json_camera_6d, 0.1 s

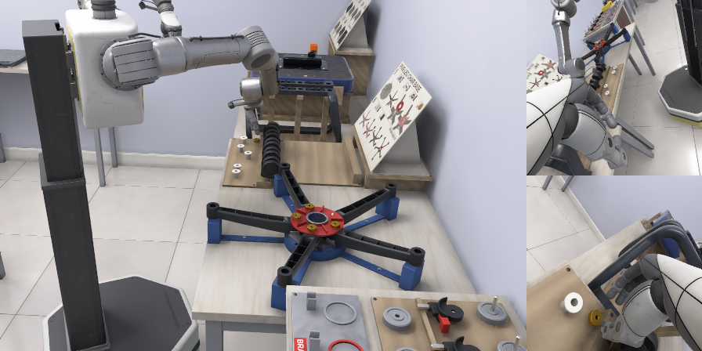R -30 -183 2046, 22 85 48, -15 -46 88, 34, tips 14 26 134, 25 76 136, 7 76 135, -11 44 71. L -380 -515 2119, -4 89 46, -54 -40 74, 4, tips 17 -36 122, 19 -66 124, 7 -47 80, -11 -43 71. Base. Camera 1620, 4 -89 -46
{"right": {"position": [-0.030, -0.183, 2.046], "rotation": [-0.964, 0.266, -0.029, -0.153, -0.459, 0.875], "gripper": 0.034, "thumb": [0.014, 0.026, 0.134], "index": [0.025, 0.076, 0.136], "middle": [0.007, 0.076, 0.135], "ring": [-0.011, 0.044, 0.071]}, "left": {"position": [-0.380, -0.515, 2.119], "rotation": [-0.843, 0.218, -0.491, -0.536, -0.403, 0.742], "gripper": 0.004, "thumb": [0.017, -0.036, 0.122], "index": [0.019, -0.066, 0.124], "middle": [0.007, -0.047, 0.080], "ring": [-0.011, -0.043, 0.071]}, "base": [0.000, 0.000, 0.000]}

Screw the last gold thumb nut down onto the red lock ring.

{"right": {"position": [-0.031, -0.171, 2.052], "rotation": [-0.965, 0.262, -0.021, -0.144, -0.459, 0.877], "gripper": 0.034, "thumb": [0.014, 0.026, 0.134], "index": [0.025, 0.076, 0.136], "middle": [0.007, 0.075, 0.135], "ring": [-0.011, 0.044, 0.071]}, "left": {"position": [-0.380, -0.515, 2.120], "rotation": [-0.844, 0.219, -0.491, -0.536, -0.403, 0.742], "gripper": 0.004, "thumb": [0.017, -0.036, 0.122], "index": [0.018, -0.065, 0.124], "middle": [0.007, -0.047, 0.080], "ring": [-0.011, -0.043, 0.071]}, "base": [0.000, 0.000, 0.000]}
